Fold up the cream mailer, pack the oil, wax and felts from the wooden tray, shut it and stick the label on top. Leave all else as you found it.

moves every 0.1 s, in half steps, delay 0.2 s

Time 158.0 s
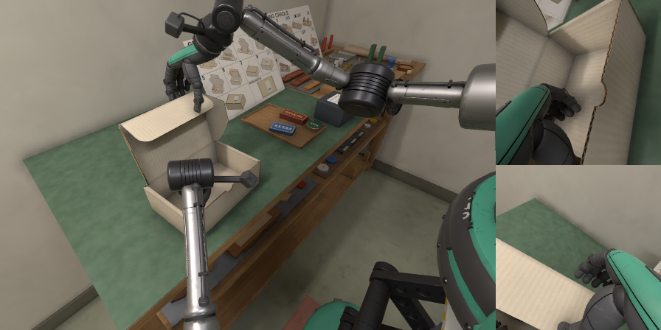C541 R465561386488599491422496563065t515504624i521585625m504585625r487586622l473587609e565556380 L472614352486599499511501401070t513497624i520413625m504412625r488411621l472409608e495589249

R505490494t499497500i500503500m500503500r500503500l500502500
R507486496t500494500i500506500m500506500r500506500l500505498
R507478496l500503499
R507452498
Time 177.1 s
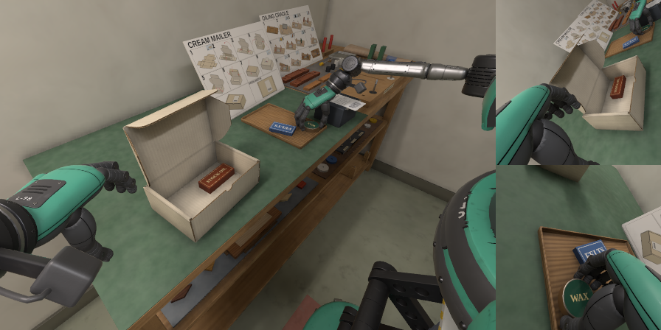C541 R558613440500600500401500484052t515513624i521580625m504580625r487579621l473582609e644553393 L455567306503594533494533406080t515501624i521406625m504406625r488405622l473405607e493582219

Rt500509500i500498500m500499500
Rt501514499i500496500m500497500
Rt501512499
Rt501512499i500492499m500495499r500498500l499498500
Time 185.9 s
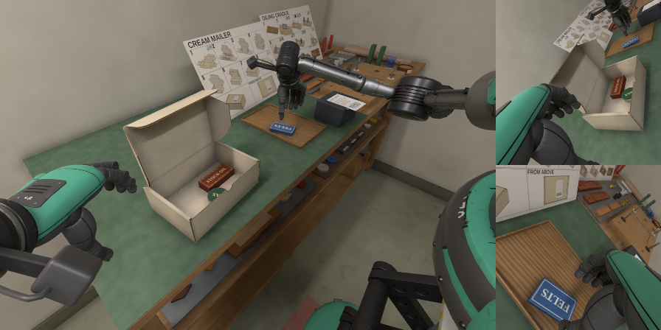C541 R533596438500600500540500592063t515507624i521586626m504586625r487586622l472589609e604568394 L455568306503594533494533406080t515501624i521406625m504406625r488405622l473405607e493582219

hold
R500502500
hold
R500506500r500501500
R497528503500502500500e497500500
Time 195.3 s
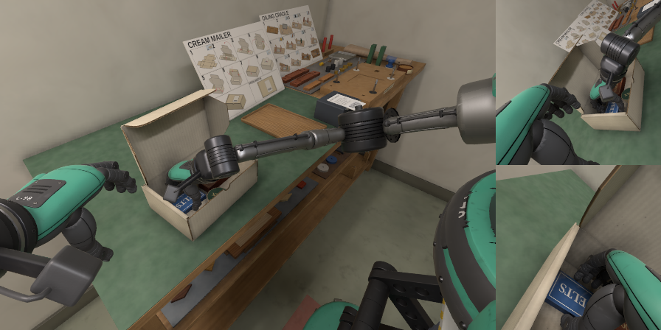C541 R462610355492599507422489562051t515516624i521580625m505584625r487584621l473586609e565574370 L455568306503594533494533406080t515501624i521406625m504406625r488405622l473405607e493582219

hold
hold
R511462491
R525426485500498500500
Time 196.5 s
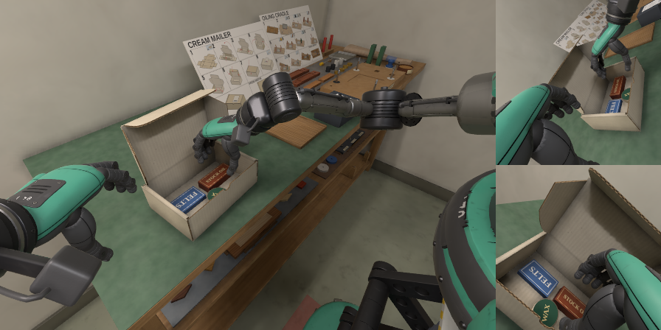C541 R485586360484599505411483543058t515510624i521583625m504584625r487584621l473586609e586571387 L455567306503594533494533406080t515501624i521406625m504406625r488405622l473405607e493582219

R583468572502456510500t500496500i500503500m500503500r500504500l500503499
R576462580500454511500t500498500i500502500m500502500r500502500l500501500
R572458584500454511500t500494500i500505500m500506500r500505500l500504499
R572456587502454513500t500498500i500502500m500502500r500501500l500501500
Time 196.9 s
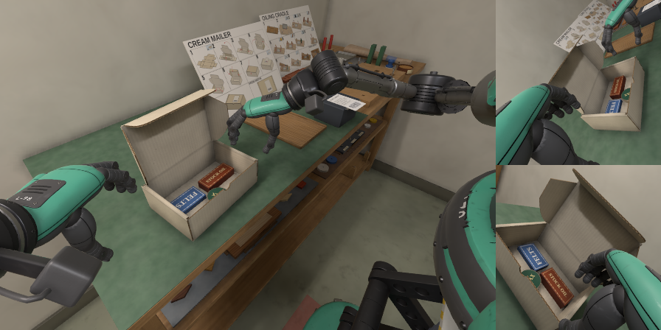C541 R504580372477597501404477517063t515508624i521586625m504586625r488587622l473589609e616564396 L455568306503594533494533406080t515501624i521406625m504406625r488405622l473405607e493582219

R569456587502454513500t500494500i500506500m500506500r500506500l500505498
R564456584500458514500t500495500i500505500r500505500
R541472555499472510500
R516488524
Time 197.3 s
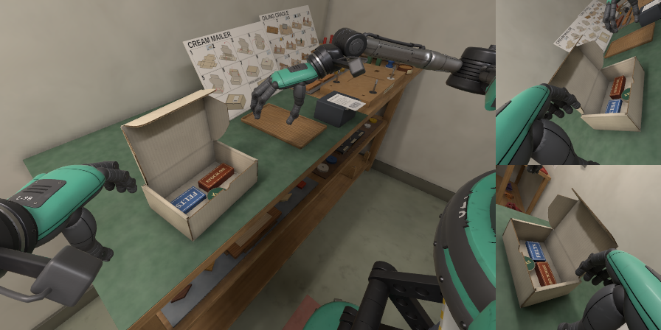C541 R519571389470595494406470485073t515503624i521591626m503591625r488591622l473592608e638550396 L455567306503594533494533406080t515501624i521406625m504406625r488405622l473405607e493582219

hold
hold
R458490507493498504500e454530511 L484490537507502496500
R417478513486494512500e404552520 L470476579515506490500
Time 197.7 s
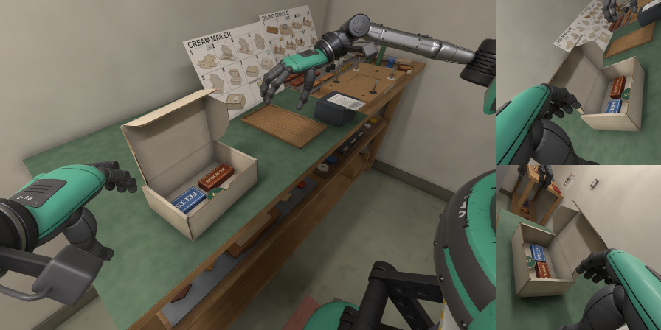C541 R524567395467594490410466473080t515499624i521594625m503594625r488595622l473595607e642547395 L455568306503594533494533406080t515501624i521406625m504406625r488405622l473405607e493582219

R392472516482492513500e379558518 L458470603518508487500
R390474518482494513500e379544510 L457472605518506487500
R393470515482494513500e381528501 L459468599518506487500
R399470512483494515500 L465470596519506488500
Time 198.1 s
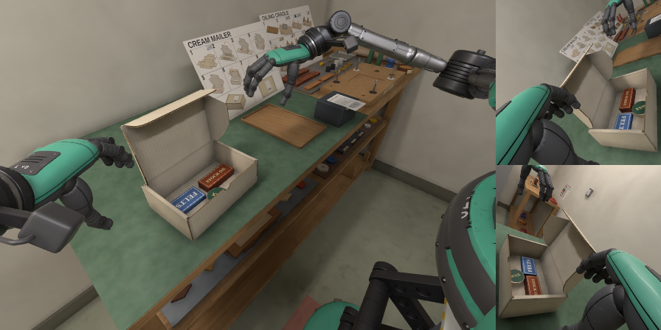C541 R511563397462591481413458473080t515499624i521594625m503594625r488595622l473595607e627555398 L451563319510591540493541409080t515501624i521406625m504406625r488405622l473405607e487580230

R408480504486494512500 L475478589518504490500
R421496497489496509500 L486494580514502491500
R441514484493500507500 L503514564508502494500
R461528472 L519530548
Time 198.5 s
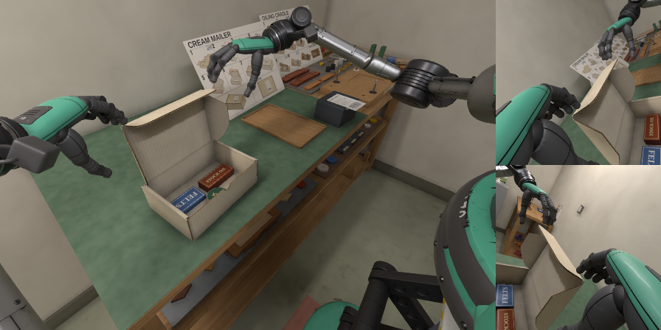C541 R489557399456584468419448474080t515499624i521594625m503594625r488595622l473595607e603560397 L444557339520584550493552415080t515501624i521406625m504406625r488405622l473405607e483574248

R481524477 L519524526
L510510510
hold
hold
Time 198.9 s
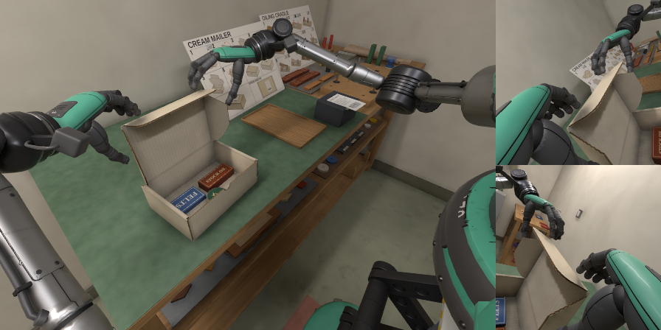C541 R480561395454582466420445476080t515499624i521594625m503594625r488595622l473596607e595562395 L446561349523582552494555417080t515501624i521406625m504406625r488405622l473405607e484575255

hold
hold
R503502500 L501500499
hold
R503502500
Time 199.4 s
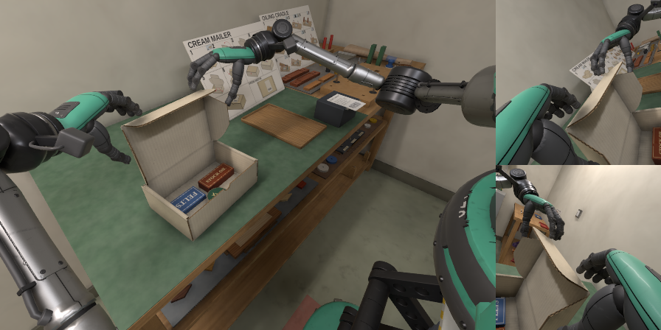C541 R480561395454582466420445476080t515499624i521594625m503594625r488595622l473596607e596562395 L446561349523582553494555417080t515501624i521406625m504406625r488405622l473405607e484575255

hold
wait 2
R491508489499498499500 L506506511499500499500
R481514479497498497500 L512514522
R478516477 L516516526499500499500
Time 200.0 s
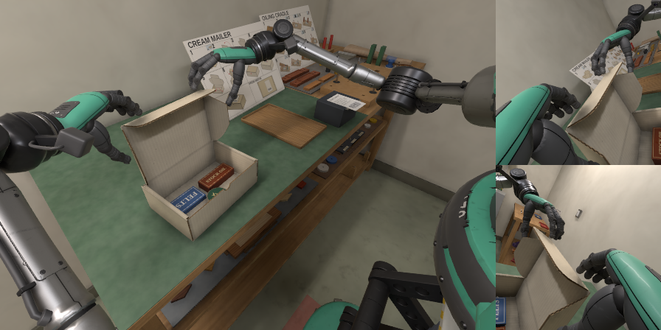C541 R480561395454582466420445476080t515499624i521594625m503594625r488595622l473596607e596563395 L446561349523582553494555417080t515501624i521406625m504406625r488405622l473405607e484575255

R482514478 L518516522
R491512478503500503500 L520512513503500503500t500499500
R501512476504498504500 L523512505506502505500
R512514476507496510500 L527512492509506508500
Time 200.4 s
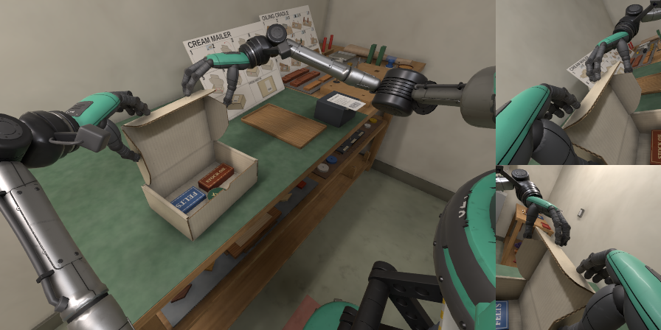C541 R476563391455582464420445476081t515499624i521595625m503594625r488595622l473596607e593563394 L449563354524582552495554416081t515502624i521406625m504406625r488405622l473405607e486576257

R523514475509492514500 L529514483510508512500
R529518475510490515500t500501501m501500501e537518502 L530518479512510514500t500499501i500500501
R530520474510488512500i500498500 L532518478510512512500
R529522475510486512500 L530520479509514511500
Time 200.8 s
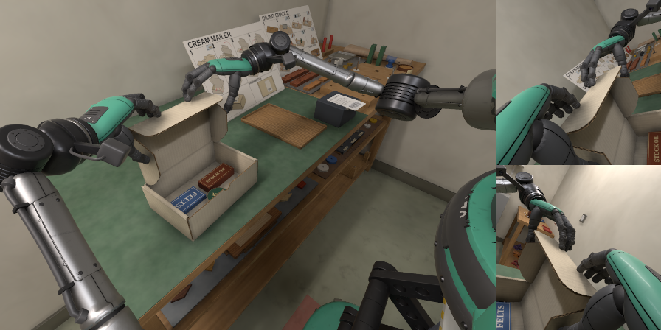C541 R478565386450580467424441471082t515498624i521596625m503595625r488595622l473596607e597567393 L454565353521580556489559420081t515502624i521405625m504405625r488405622l473405607e488581254

R528524476509484511500t501501500i500497500 L529522481507514512500r500501500l499500500
R526526478509484511500t501503501i500497501r500496500l500497501 L528526482507516512500t501494500i500502500m500502500r500505500l500503501
R526528478509486508500t501507501i500495501m500498500r500495500l500496502 L525528482506516511500t501492500i500503500m500503500
R525530479509486508500t500507501 L525530482506516511500
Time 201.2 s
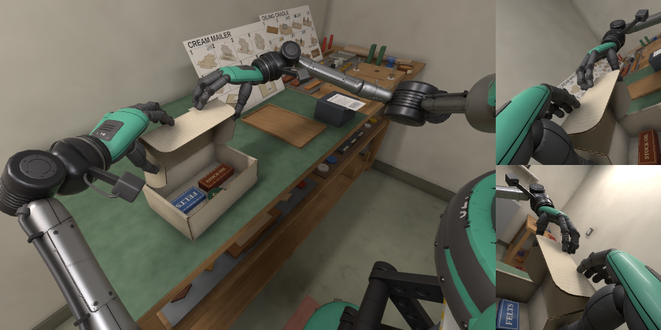C541 R484567381445577468433437461082t515498625i521595625m504596626r488595622l473596607e603571393 L460567348518577561477563426082t515502625i521405626m504405625r488405621l473405607e492586249

R523532481510484510500t500504500i500497500r500499500 L522532482506514511500t500498500
R522538482512484511500t500498500i500499500m501500500r500501500l500501500 L522538482506516511500t500502500i499500500m500501500r500499500l499498499
R524542484513484509500t500496500i500501500m500501500r500502500 L521542481506516514500t500501500i500501500r500501500l500499500
R524546486513484509500t500496500i500502500r500503500l500501500 L518546481506516514500t500502500i499500500m501500500r500499500
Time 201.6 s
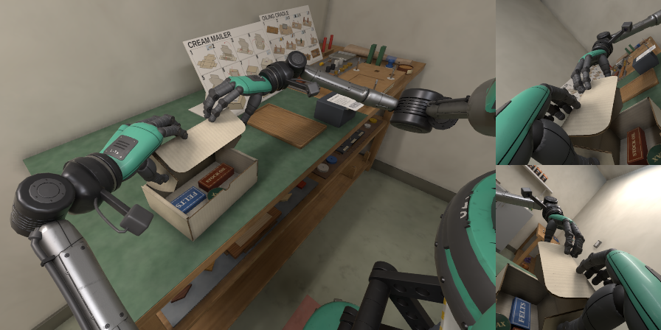C541 R489572377443575467443435450076t515503625i521594625m504595625r488590622l473591608e607575391 L465572344518575563464565433075t515496625i521406626m504405625r488410621l473411609e496590246

R521546489512484508500t500499500i499500500r500501500 L514544483505514513500t500501500m500501500
R514532500507490504500t500499500i499500500m500501500r500501500l500502499 L504532484503510508500t500501500i499500500m500500501r500498500l500498499
R512516508t500496500i499503500m500504500r500504500l500504498 L494518486t500504500i499497500m500497500r500496500l500496498
R517496505501504496500i499503500m501504500r500505500 L491510492t500508500i499496501m501493500r500491500l499491496
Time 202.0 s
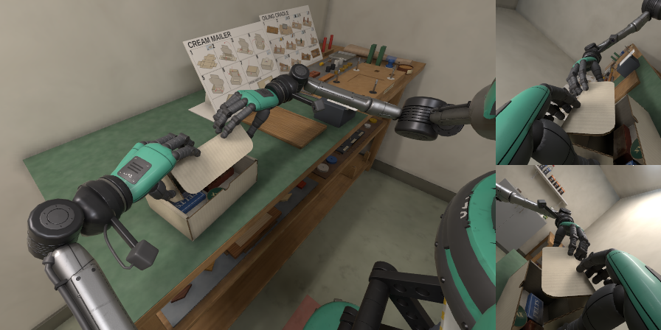C541 R494580374441574467454435439083t515499625i522596625m504597625r488593622l473592608e610579388 L469579340518573565452565441079t515499625i522405625m504405624r488409622l473410609e499593243

R523482496498512490500t500499500i499501501r500502500l501500500e533476517 Li499497501m501494500r500491500
R515472492495526476500i500499501 Li499497500
R504472496493538463500t500499499m500499500r500503500l499504498
R496474496493546461500t500499500i500498500
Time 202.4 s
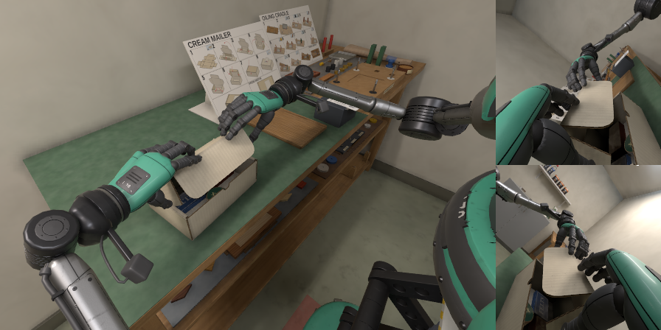C541 R497580374442575469451437439090t515495625i521600625m504601625r487597622l473595606e614577389 L468581339519573566450564443093t515507625i521398626m504398625r488401622l473402606e499593242

R493482493495548462500t500504501i500496501m500498500r500501500l499503499
R490488488496550463500t501500500i500500499m499500500 L500502500499500501500m501501501
R487492485498554468500t500502500i500499500m500499500r500497500l500497502
R485498483500556470500t500497499m500498500r500498500l499500500 Lm501502501
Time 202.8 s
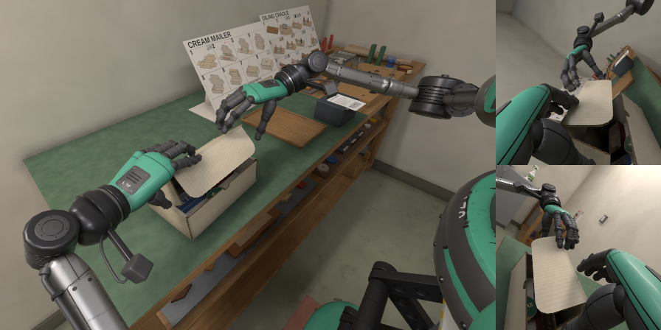C541 R498575374456588481421452461088t515496625i521597626m504600625r487599622l472599605e618566395 L468581338519573566450564442095t515507625i521398625m504396625r488399622l472401605e499593242

R484502482502560472500t500501499i500496500m500495500r500496500l500497502 Lm501502500
R481502482505560472500t500502499m500495500 Lm501502500
R481500485503556476500t500503500m500496500 Lm501502500
R488500489504536484500t500501500m500499500 Lm501502500
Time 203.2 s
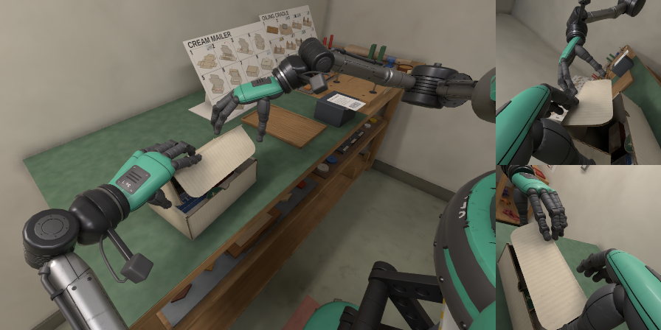C541 R496574371471596495404471496085t515496625i521595626m504597625r487596622l472598606e610561398 L468581338518573565449564442094t515507625i521398625m504397626r488399622l472401605e499593242

R496502496501516493500t500506501i500497500m500498500 Lm501503500
Rt500501500i500499500m500499500 L501504501
Rt500504500i500498500m500498500
Rt500499499i500501500m500500499 Li499500499m501503500
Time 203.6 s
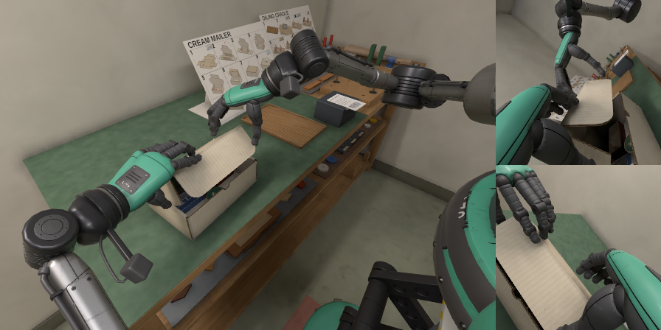C541 R493574369482598503404482522078t515500625i521592625m504594625r487594622l473593608e598561396 L468581338518573565449564442094t515507625i521398625m504397625r488399622l472401605e499593242

Rm500501500
R499504499m500501500
R499506499t500499500i500501500
Li499498499
Li500498498
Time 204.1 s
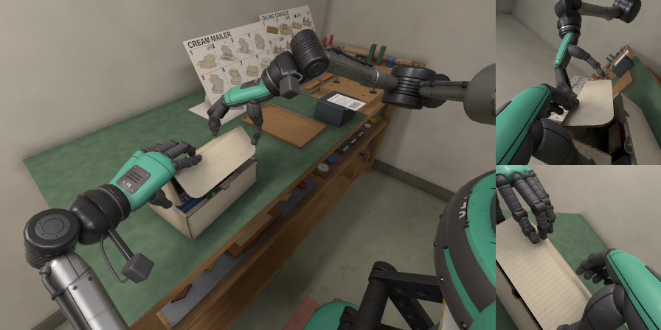C541 R493574369482598503404482522077t515501624i521592626m504593625r487594622l473593608e598561396 L468581339518573565449564442093t515507625i521399626m504399625r488399622l472401605e499593242

Li500496498m500503501
Li500495497
R500506500500498503500t500502500m500499500r500497500l500499500 Li499494497
R500510500502494504500t500507500i500497500m500498500 Li499494497
R501514501500492506500t500505500i500496500m500495500r500496500l499498501 Li500493496
R503516500500492506500t500501500i500501500m500499500r500497500 Li500493496
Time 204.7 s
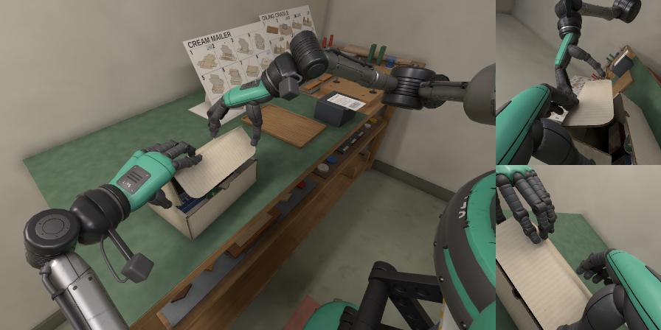C541 R493575369482598503404482522077t515501624i521593626m504593625r487593622l473592608e599562396 L468581339518573565449564442094t515507625i521398625m504399626r488399622l472401605e499593242

R501518499500490511500t500505500i500498500m500498500r500496500l499499500 Li500495497m501502500
R499516501501486520500t500502500m500498500r500498500l500499500 Li500502500
R499518504500482530500t500504500i500496500m500495500r500496500l500498500 Li501504501
R499518507497480538500t500501500i500501500m500499500l500498500 Li501500500
